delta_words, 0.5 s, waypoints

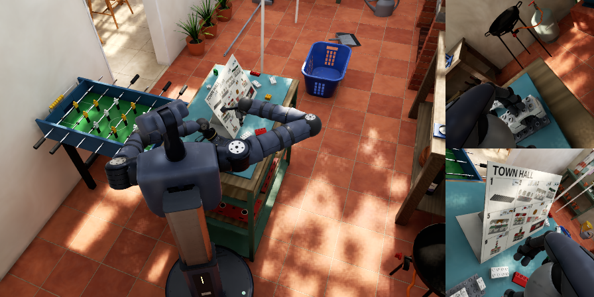R -5 1323 1322, 0 100 0, -14 0 99, 44, tips 15 17 124, 24 77 126, 6 76 125, -10 40 66, -21 39 59. L -100 1482 1209, 1 100 0, -92 1 38, 56, tips 15 -11 125, 24 -81 126, 6 -82 125, -10 -40 66, -21 -39 59. Base. Camera 2437, -5 76 65, 100 7 0

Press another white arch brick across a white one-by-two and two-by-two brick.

R down 1 away 1 open 1t500500500m500500500r500500500l500500500 L left 5 down 16 away 2 tipaway 0 open 1t500500500i499499500m500500500r500500500l500500501 B500500500
